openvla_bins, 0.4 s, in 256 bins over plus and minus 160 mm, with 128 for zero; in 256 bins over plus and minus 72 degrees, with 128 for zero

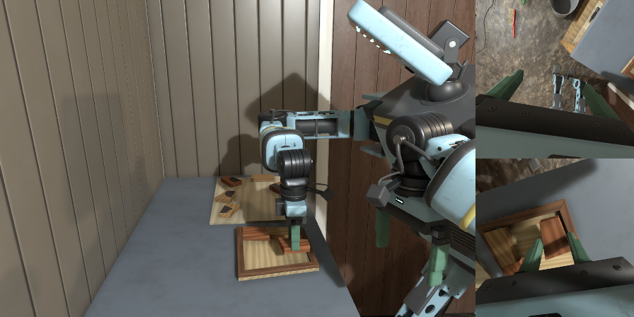R 144 211 932, 5 96 29, -2 29 -96, 46. L 282 165 604, 4 96 29, -29 -26 92, 110. Base. Camera 545, -4 -96 -28

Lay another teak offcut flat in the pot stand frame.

128 135 128 128 127 128 84 128 128 128 128 128 128 255 128 128 128
